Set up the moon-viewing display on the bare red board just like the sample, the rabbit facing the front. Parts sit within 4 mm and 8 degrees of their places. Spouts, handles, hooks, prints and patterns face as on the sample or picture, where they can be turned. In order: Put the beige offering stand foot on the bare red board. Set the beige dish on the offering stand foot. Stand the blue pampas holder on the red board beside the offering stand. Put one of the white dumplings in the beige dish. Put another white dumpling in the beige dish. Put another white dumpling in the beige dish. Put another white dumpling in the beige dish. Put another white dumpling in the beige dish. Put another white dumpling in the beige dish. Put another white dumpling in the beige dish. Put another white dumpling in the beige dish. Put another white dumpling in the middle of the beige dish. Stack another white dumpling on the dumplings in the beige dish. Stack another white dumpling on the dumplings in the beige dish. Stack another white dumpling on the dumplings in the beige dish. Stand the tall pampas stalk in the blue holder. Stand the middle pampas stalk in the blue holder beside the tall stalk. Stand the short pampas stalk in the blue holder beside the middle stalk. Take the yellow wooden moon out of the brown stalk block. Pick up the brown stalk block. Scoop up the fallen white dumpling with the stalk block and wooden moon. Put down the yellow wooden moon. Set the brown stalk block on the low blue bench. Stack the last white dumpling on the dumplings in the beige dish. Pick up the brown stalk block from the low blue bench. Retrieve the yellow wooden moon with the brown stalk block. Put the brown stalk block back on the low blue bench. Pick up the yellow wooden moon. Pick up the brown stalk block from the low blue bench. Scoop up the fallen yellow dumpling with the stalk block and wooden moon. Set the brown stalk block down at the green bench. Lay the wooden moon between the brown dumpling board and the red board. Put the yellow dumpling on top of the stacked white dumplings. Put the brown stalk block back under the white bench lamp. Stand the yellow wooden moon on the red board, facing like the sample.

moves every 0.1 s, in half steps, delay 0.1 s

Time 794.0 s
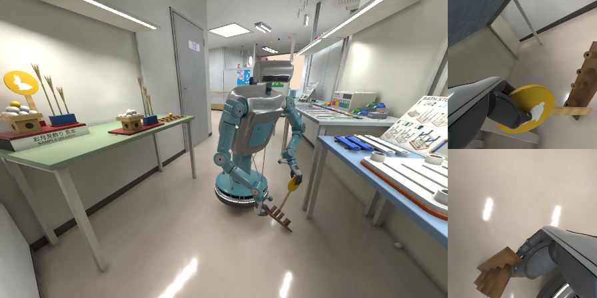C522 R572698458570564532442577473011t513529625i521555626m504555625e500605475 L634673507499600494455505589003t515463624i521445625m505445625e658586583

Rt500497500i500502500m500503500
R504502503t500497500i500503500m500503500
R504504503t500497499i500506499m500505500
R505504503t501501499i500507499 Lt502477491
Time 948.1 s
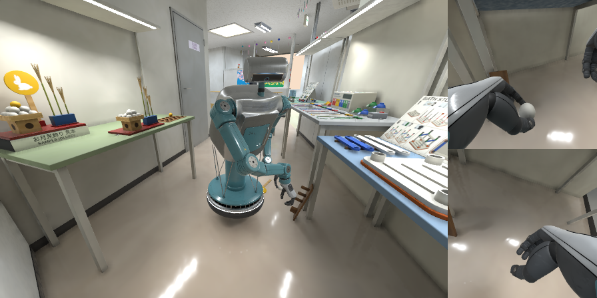C522 R594669453481593532555537425024t515527624i521566625m504566626e531591423 L604678499490583445402503522018t515476624i515430626m507455563e594585578

B494495421
B494494419
B494494418
B493494417
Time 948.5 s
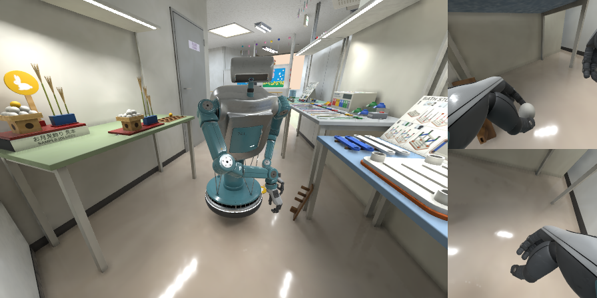C522 R570669439490593536535537414024t515527624i521566625m504566626e502591426 L591678481477583449411503545018t515476624i515430626m507455563e600585561

B493494417
B494495418
B494495419
B494495421
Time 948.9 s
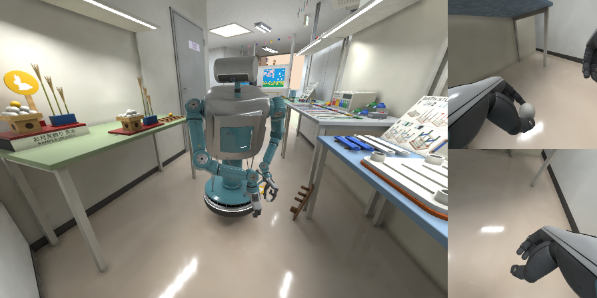C522 R543669431499593537513537408024t515527624i521566625m504566626e473591435 L573678467465583457425502566018t515476624i515430626m507455563e602585542

B494494424
B494495427
B495495431
B495495435
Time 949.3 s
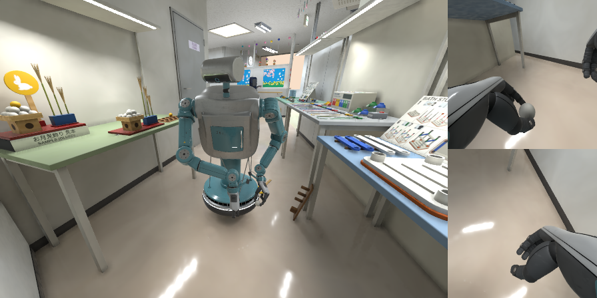C522 R516669430508593536491537408024t515527624i521566625m504566626e449591451 L554678458456583466442503582018t515476624i515430626m507455563e600585524

B495496439
B496496444
B496497450
B497497456
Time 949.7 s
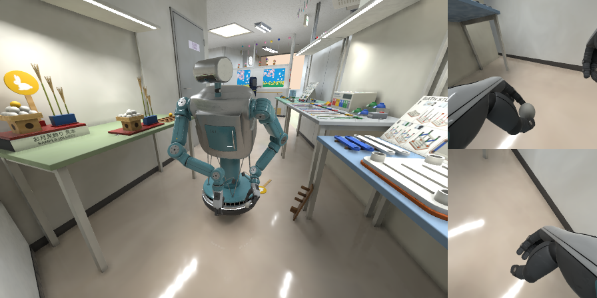C522 R496669434514593534474537411024t515527624i521566625m504566626e433591467 L538678454450583475458502591018t515476624i515430626m507455563e595585510

B497497462
B498498469
B498498476
B499499483
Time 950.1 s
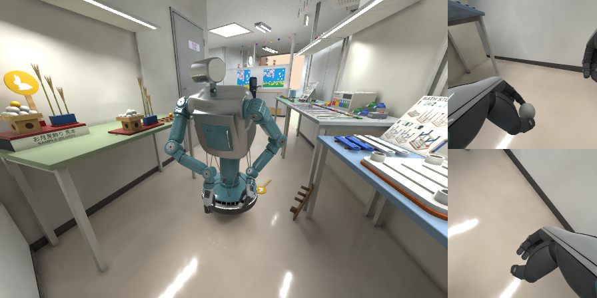C522 R484669438518593533465537414024t515527624i521566625m504566626e425591479 L529678453448583480468503595018t515476624i515430626m507455563e590585502

B499499490
hold
hold
hold
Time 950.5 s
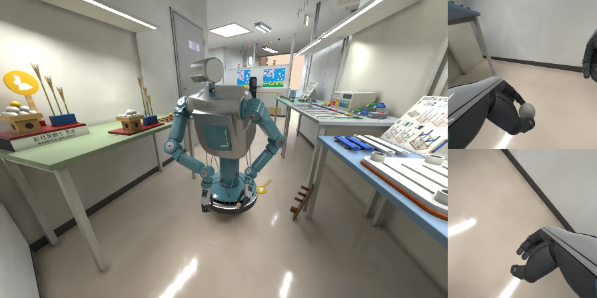C522 R481669439519593532463537415024t515527624i521566625m504566626e423591482 L526678453447583482471503596018t515476624i515430626m507455563e589585500

hold
hold
R500494500e499490496 L500494500
R498482498e500472492 L498484498e494486519
R498468498e502452490 L498470498e490474531
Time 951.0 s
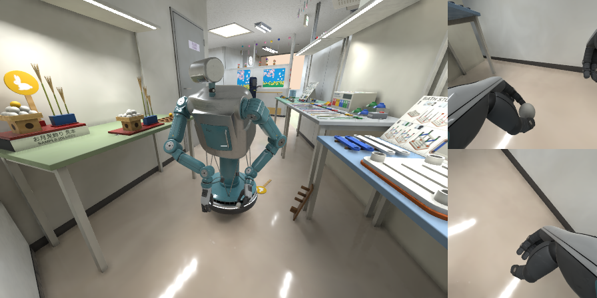C522 R481669439519593532463537415024t515527624i521566625m504566626e423591482 L526677453447583482471502596018t515476624i515430626m507455563e589585500

R498456498498500502500e504438493 L498458498498500502500e491464535
R500448500e504432493 L500448500e493458537
R500448500e505434497 L500448500e493458535
R500452500e506438501 L500452500e494460529
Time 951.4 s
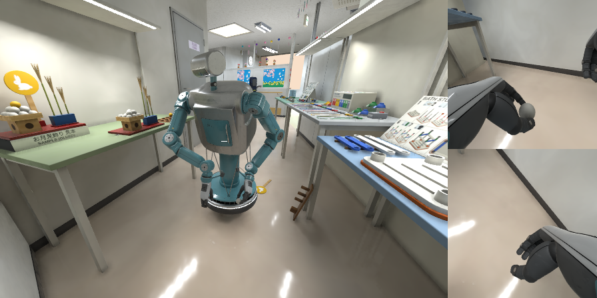C522 R481659438518593531462535414024t515527624i521566625m504566626e423579480 L526667453447582481471503596018t515476624i515430626m507455563e587578507

R500456500e507442504 L500456498e495464525
R500458500e509444504 L500458500e495464524
R500458500e509444504 L500458500e494464521
R500460500e511446506 L500460500e494464521
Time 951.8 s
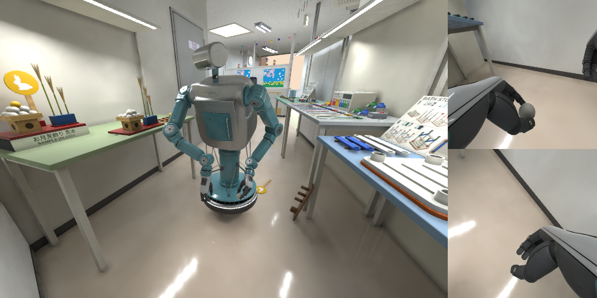C522 R481649438518593531462536415024t515527624i521566625m504566626e425566480 L526658452446582481471503596018t515476624i515430626m507455563e586569513

R500458500e511446506 L502458500e494464521
R500460500e511446506 L500458502e494464521
R500462500e513446507 L500462502e492466519
R500462502e513446507 L500462502e490466518
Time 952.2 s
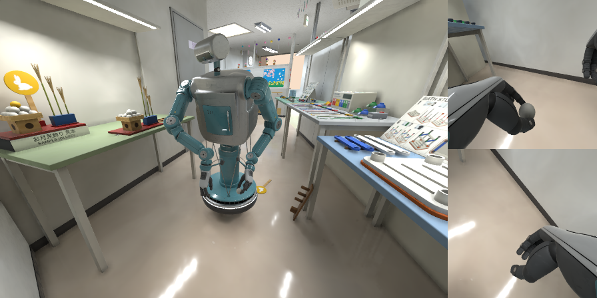C522 R481640438518593531462536415024t515527624i521566625m504566626e427555481 L526649453447582481471503596018t515476624i515430626m507455563e585562518

R502466502502500498500e517448507 L502466502500500498500e491466516
R502478502e521458508 L502476502502500498500e490472510
Re514476503 L502490502e493486507
Le495496505
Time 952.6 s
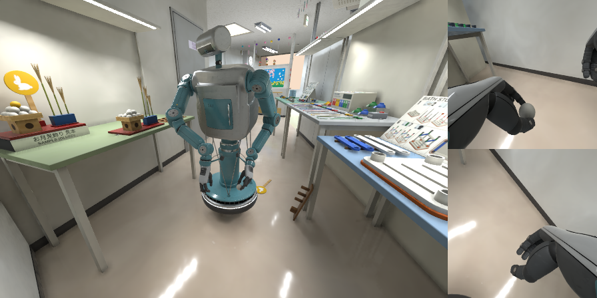C522 R481634439519593532463537415024t515527624i521566625m504566626e431544483 L526643453447583482471503596018t515476624i515430626m507455563e583555521

hold
hold
hold
R500498500
R500492500 L498492498
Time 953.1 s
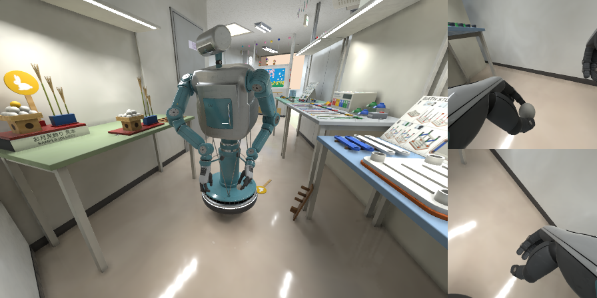C522 R481635439519593532463537415024t515527624i521566625m504566626e431543483 L526643453447583482471502596018t515476624i515430626m507455563e582554521

R498480500e504476501 L498480498e496486507
R498464498e511456504 L498466498e496472509
R500452498e513444507 L500454500498500502500e498462510
R502448502500500500500e507442505 L502448500e506460511
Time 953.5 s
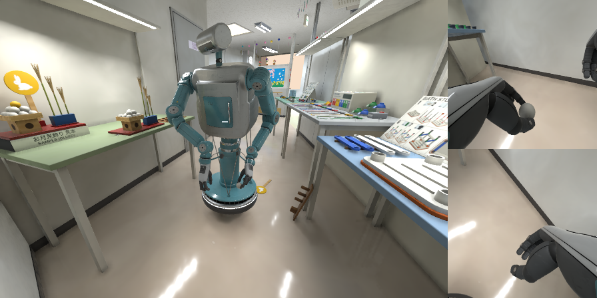C522 R481630438519593532463537415024t515528624i521566625m504566626e432538483 L526638453447583482471503596018t515476624i515430626m507455563e582551523

R500448500e507444505 L500448500500500500500e509460508
R500452500e511448508 L500452500e509462504
R500458500e514452511 L500458500e508464500
R500456500e513452509 L500456500e511464498
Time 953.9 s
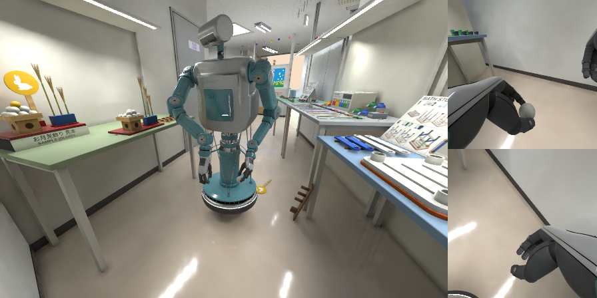C522 R481619438519593532463536415024t515527624i521566625m504566626e433526484 L526628453447582481471503596018t515476624i515430626m507455563e583543525

R500458500e513454509 L498458500e509464498
R500460500e515454509 L500460500e509464498
R500458500e513454509 L500458500e511464496
R500460500e513456509 L500460500e511464494
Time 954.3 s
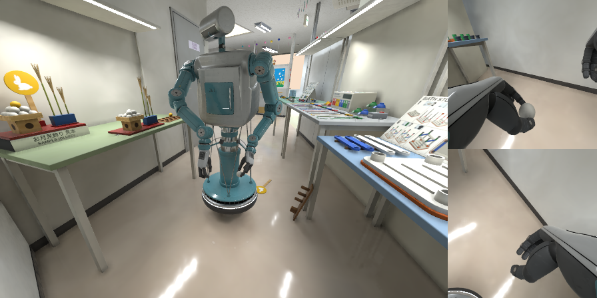C522 R481610438519593532463537415024t515527624i521566625m504566626e436516486 L526619453447582481471503596018t515476624i515430626m507455563e585535524

R502462502e515458509 L500462500e511464494
R502460502e515456509 L502460500t502490498e512464492
R500460500e516456509 L502460502e512462492
R498470500e522462513 L500468502502500498500e506464491
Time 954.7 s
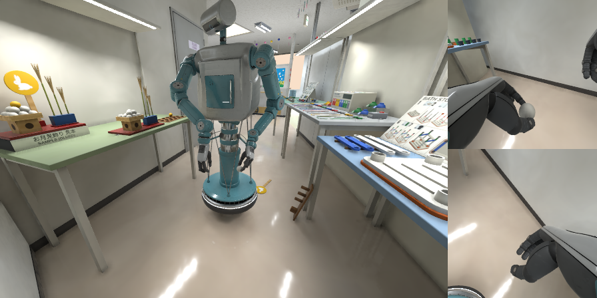C522 R481602439519593532463537415024t515527624i521566625m504566626e439507488 L526610453447583481471503596018t515476624i515430626m507455563e588528523

R500484502e520476510 L500482500e504476489
Le506490491
L502500500
hold
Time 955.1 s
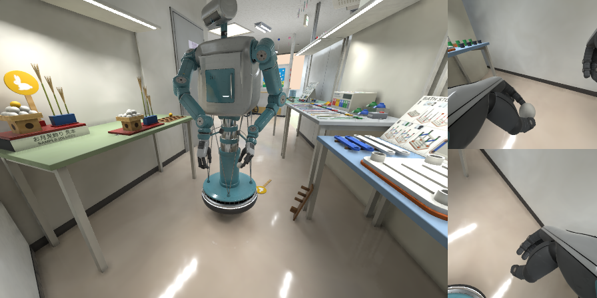C522 R481598439519593532463537415024t515527624i521566625m504566626e443501491 L526606453447583482471502596019t516476624i515430626m507455563e589523521

R500498498500500500500
hold
L498498498
L500496490498504502500
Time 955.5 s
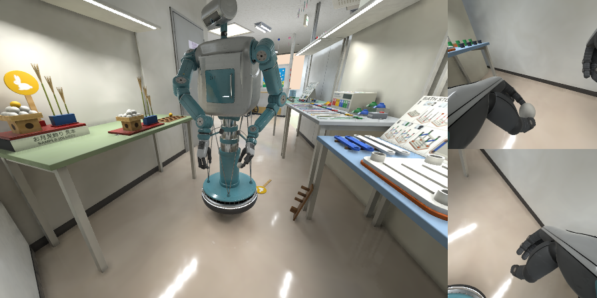C522 R481598439519593532463537415024t515527624i521566625m504566626e443502490 L527606453447583482471502596019t516476624i515430626m507455563e589523521

L501494476494510501500
L502490458490520500500
L505484444488526500500
L508478432486532499500
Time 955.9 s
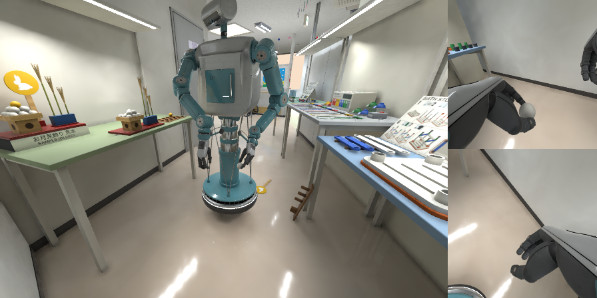C522 R481598439519593532463537415024t515527624i521566625m504566626e443502490 L527605448446582482478506597019t516476624i515430626m507455563e591523517

L508474428484534497500
L511470427484534497500t499490498
L512468429484534497500
L514464431485536495500
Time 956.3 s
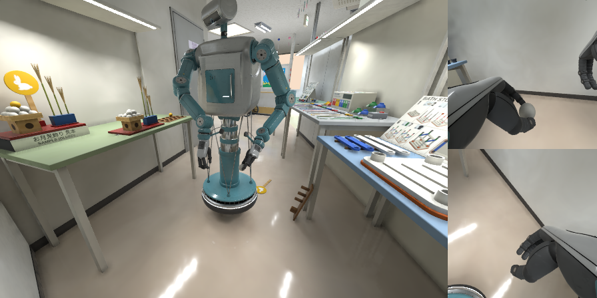C522 R481598439519593532463537415024t515527624i521566625m504566626e443502490 L528600434444581487502517599019t516476624i515430626m507455563e597522504

L515464434487534493500
L519460435487532491500
L523458437485532491500
L524454440485532491500
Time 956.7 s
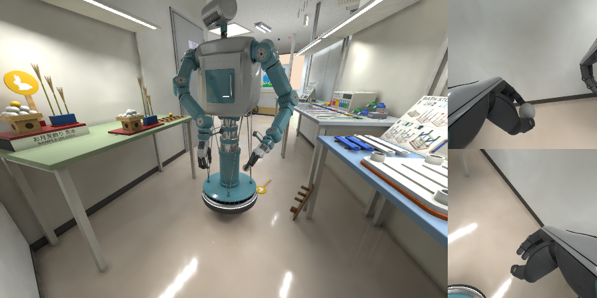C522 R481598439519593532463537415024t515527624i521566625m504566626e443502490 L532592420445583493527526593018t514476624i515430626m507455563e599522496

L526452442488532489500
L529450445490532488500t502490498
L533448447491530486500
L537446450491528486500
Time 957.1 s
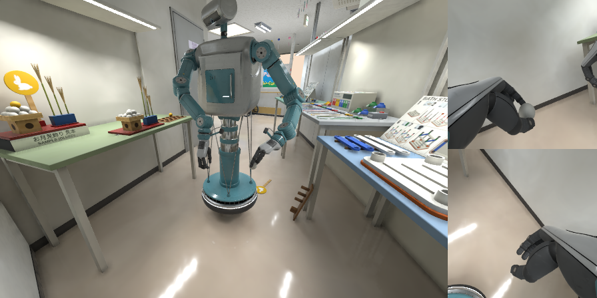C522 R481598439519593532463537415024t515527624i521566625m504566626e443502490 L538582407451587498550531581018t515476624i515430626m507455563e603518485

L538444451491528486500
L540440451491528484500
L542436453491526484500e525450446
L545434458493524482500
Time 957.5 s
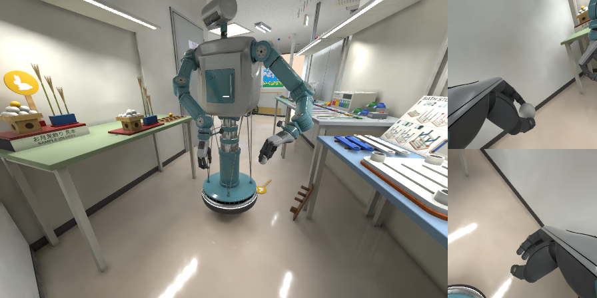C522 R481598439519593532463537415024t515527624i521566625m504566626e443502490 L546570397460592501569529566019t516476624i515430626m507455563e607510473

L548432463493524482500
L550428465493524482500
L551424467494522480500
L555422470496520481500
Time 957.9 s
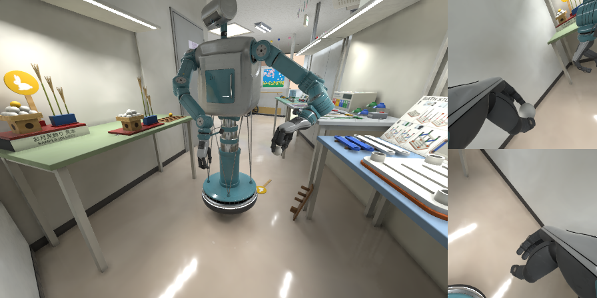C522 R481598439519593532463537415024t515527624i521566625m504566626e443502490 L557556389473596502583523551019t516476624i515430626m507455563e612499463

L556420475496520481500
L557416479496518479500
L556416485496516479500
L551422490498514481500
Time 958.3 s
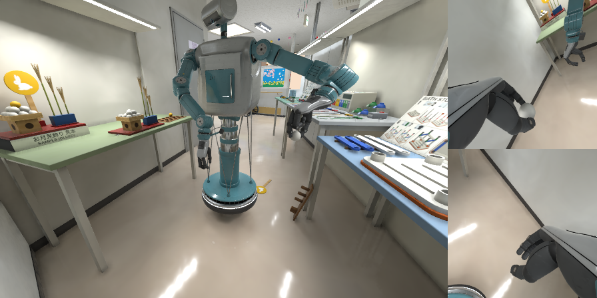C522 R481598439519593532463537415024t515527624i521566625m504566626e442502490 L569539383488599501592511538019t516476624i515430626m507455563e616487457

L542436492499510485500
L529456496500508490500
L517476497
L508490500
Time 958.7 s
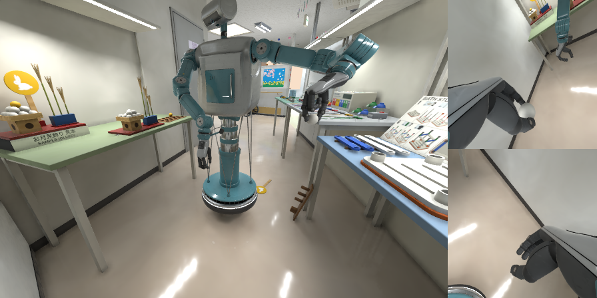C522 R481598439519593532463537415024t515527624i521566625m504566626e442502490 L579525382499600500595501530019t516476624i515430626m507455563e618477454

L502498500
hold
hold
R502500502
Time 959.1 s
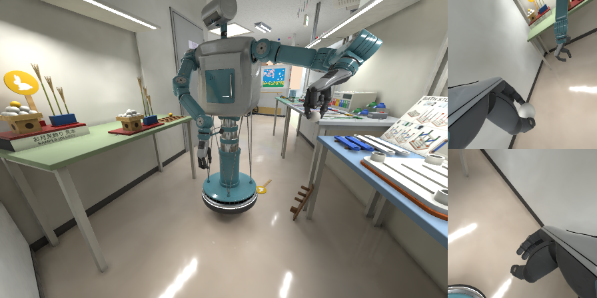C522 R481598439519593532463537415024t515527624i521566625m504566626e442502490 L580524382499600501596501529019t516476624i515430626m507455563e618476454

R513502507502504492500
R536506515504512480500
R565508529509524463500
R596504538515536448500
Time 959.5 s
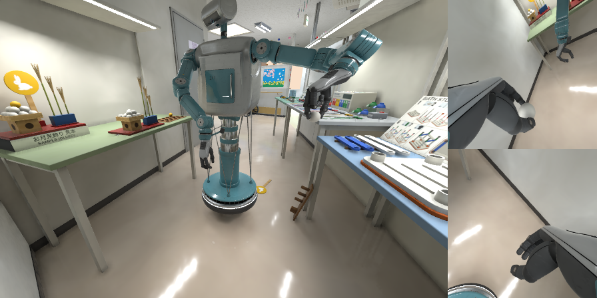C522 R487599441530590533461542418024t515528624i521566625m504566626e442503491 L580524382499600501596501529019t516476624i515430626m507455563e618476454

R618492540518550432500
R628474534522564419500
R625454519528578410500
R606434499536592401500e496550558
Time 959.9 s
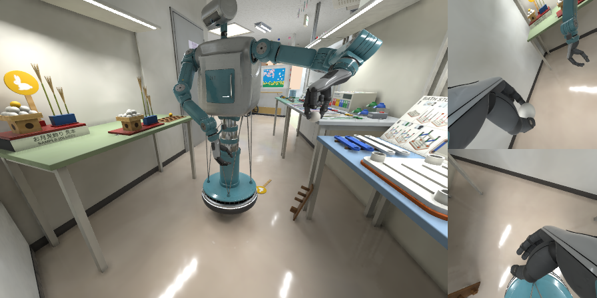C522 R514594448580556521464573442024t515527624i521566625m504566626e442511498 L580524382499600501596501529019t516476624i515430626m507455563e618476454

R569420473544604395500
R517420448552616392500 L500500500498500498500
R460434437561628388500
R398462441568636383500 L500498500500500500500
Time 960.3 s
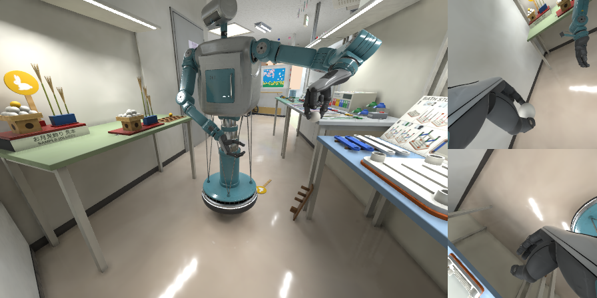C522 R525575438588489454507599489024t515527624i521566625m504566626e441522512 L580524381500600500596500529019t516476624i515430626m507455563e618476454

R338504461571642382500 Lt500490498
R292552501572646386500e503538617
R269594556570648394500e497526616
R265620614565648401500e505516619
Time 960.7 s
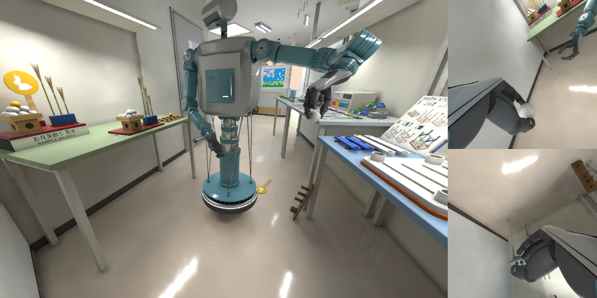C522 R485580432488496401575565488024t515527624i521566625m504566626e442532535 L580524382499600500596500529018t515476624i515430626m507455563e618476454

R283632668559648412500e512508623
R311626711552644425500e513498617
R345610734547636438500e511490608
R378586741540626451500e509482600 L500500500
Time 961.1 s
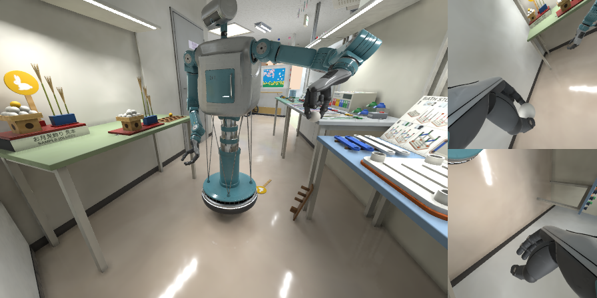C522 R439609471426558466561535429024t515527624i521566625m504566626e443533559 L580524382499600500596500529018t515476624i515430626m507455563e618476454

R412560733536614464500e507478587
R437538712532600474500e505476575
R458520681526586481500e504478562
R472506647523570488500e504480550
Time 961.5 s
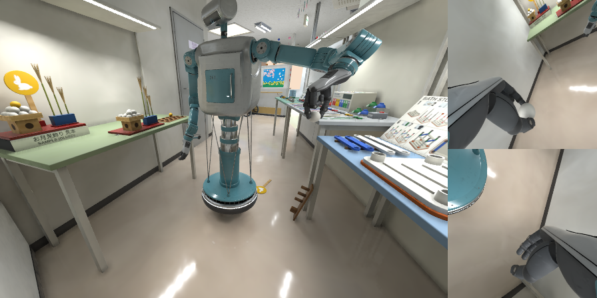C522 R422621521446575537504547412024t515527624i521566625m504566626e444529579 L580524382500600500596500529018t515476624i515430626m507455563e618476454

R484498611518552493500e503484537
R491496574511534496500
R494498538507518497500
hold
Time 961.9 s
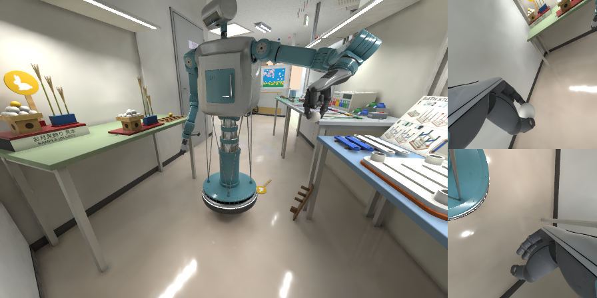C522 R420621543467573560478556420024t515527624i521566625m504566626e444525588 L580524382500600500596500529018t515476624i515430626m507455563e618476454

R500500502
hold
hold
R500500498
B500498495
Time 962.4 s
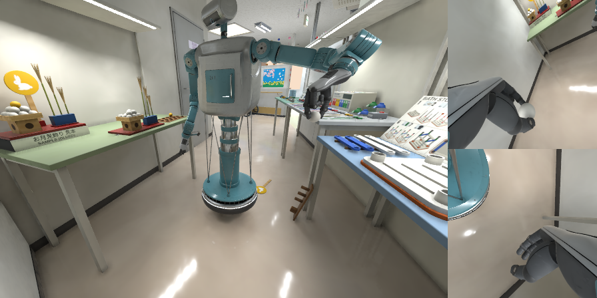C522 R420621544468572561477557421024t515527624i521566625m504566626e444525588 L580524382500600500596500529018t515476624i515430626m507455563e618476454

B500496488
B499493481
B499490474
B498487467
